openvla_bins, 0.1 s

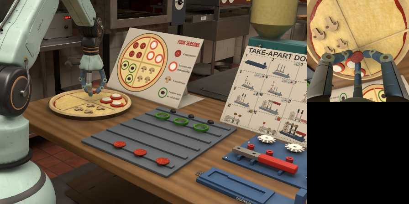R -243 -44 1439, -3 94 33, 4 -33 94, 29, tips 0 -24 146, 19 12 145, -19 11 145. Base. Camera 500, 3 -94 -33

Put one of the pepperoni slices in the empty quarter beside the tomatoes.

125 128 138 128 120 125 25 128 128 128 128 128 128 128 128 128 128 128 128
